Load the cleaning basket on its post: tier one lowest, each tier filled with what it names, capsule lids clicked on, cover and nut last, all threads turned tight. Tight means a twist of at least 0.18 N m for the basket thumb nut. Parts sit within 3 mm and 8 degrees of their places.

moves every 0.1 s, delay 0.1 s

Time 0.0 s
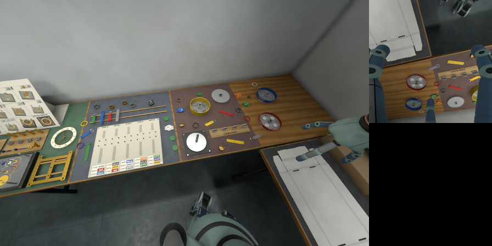C559 R614603285500600499416500554142t500418647i571541647m429541647e561507226 E533559

hold
B499501502
B498505509
B496510518
B494515527
B492519535
B490523542
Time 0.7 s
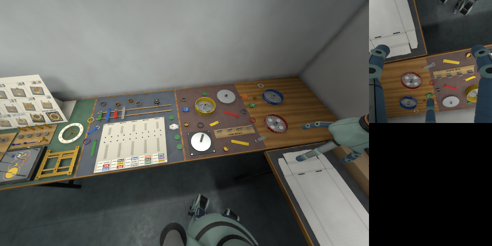C559 R614603285499600499416500554142t500418647i571541647m429541647e561507226 E533559

B488527549
B486531556
B485533560
B484534563
B483535565
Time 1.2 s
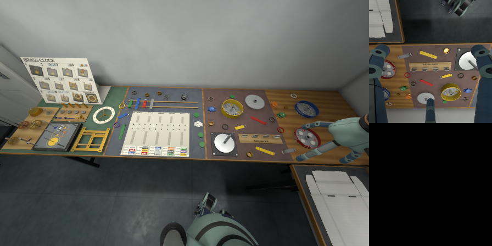C559 R614603285500600499416500554142t500418647i571541647m429541647e561507226 E533559

B483536567
B483536566
B484535566
B485533562
B486531558
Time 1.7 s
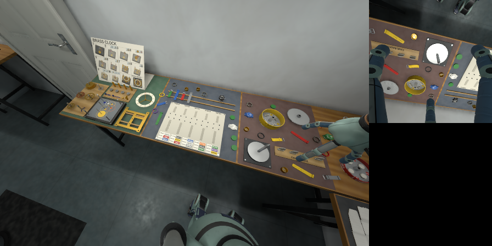C559 R614603285500600499416500554142t500418647i571541647m429541647e562507226 E533559

B486530554
B488527548
B490522541
B492517533
B494514525
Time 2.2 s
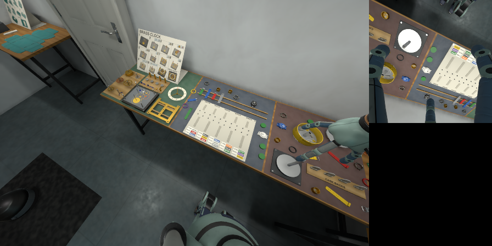C559 R615603285500600499416500554142t500418647i571541647m429541647e562507226 E533559

B496509516
B499504507
B504504502
B512508500
B522515500
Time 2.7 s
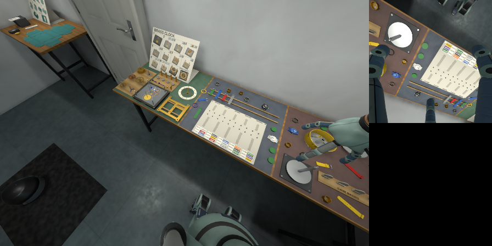C559 R614603286500600500416500554142t500418647i571541647m429541647e561507227 E533559

B532522500
B539528500
B544532500
B547533500
B548533500
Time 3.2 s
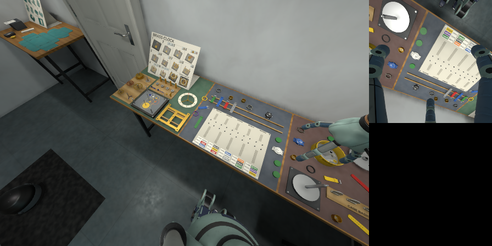C559 R614603285500600500416500554142t500418647i571541647m429541647e561507226 E533559

B545532500
B541529500
B534524500
B526518500
B516512500
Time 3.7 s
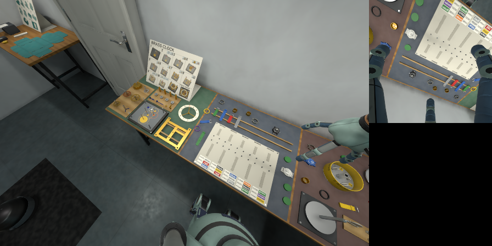C559 R614603285500600499416500554142t500418647i571541647m429541647e562507225 E533559

B506505500
hold
B500500500
B502501500
B503502500
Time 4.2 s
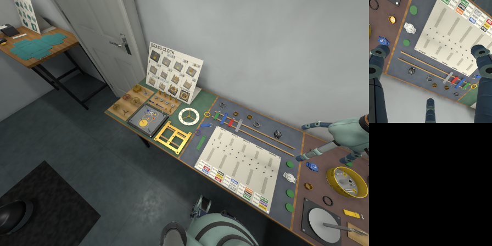C559 R614603286500600500416500554142t500418647i571541647m429541647e561507227 E533559

B504502500
B504503500
B505504500
B506504500
B506504500
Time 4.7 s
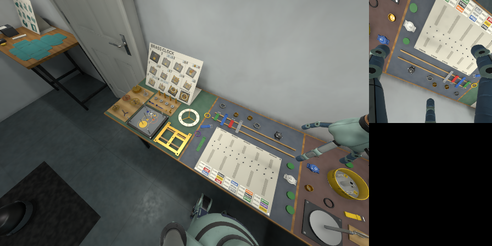C559 R614603285500600500416500554142t500418647i571541647m429541647e561507226 E533559

B507505500
B507505500
B507505500
B508505500
B508506500
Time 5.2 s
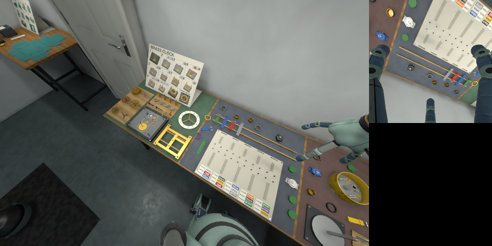C559 R614603285500600499416500554142t500418647i571541647m429541647e561507226 E533559

B508506500
B509506500
B509506500
B509506500
B509506500
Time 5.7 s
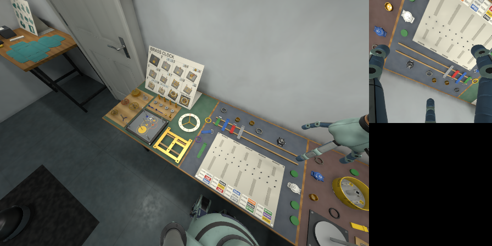C559 R614603285500600499416500554142t500418647i571541647m429541647e561507226 E533559

B509506500
B508506500
B508506500
B508506500
B508506500
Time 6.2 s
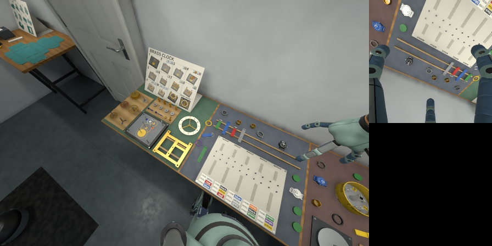C559 R614603285500600499416500554142t500418647i571541647m429541647e561507226 E533559

B508505500
B507505500
B506505500
B506504500
B505503500
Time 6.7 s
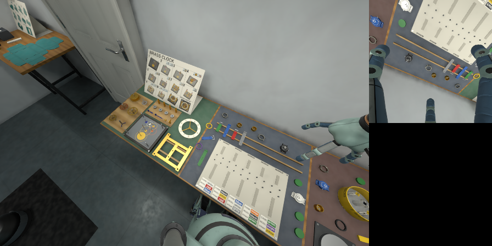C559 R614603285500600499416500554142t500418647i571541647m429541647e561507226 E533559

B504503500
B504503500
B504502500
B503502500
hold
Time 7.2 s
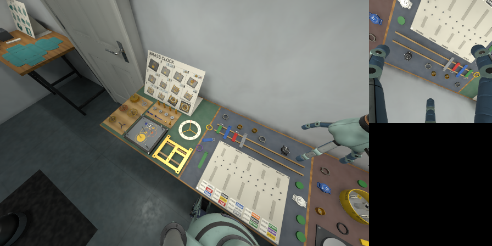C559 R614603285500600499416500554142t500418647i571541647m429541647e562507226 E533559

hold
hold
hold
hold
hold
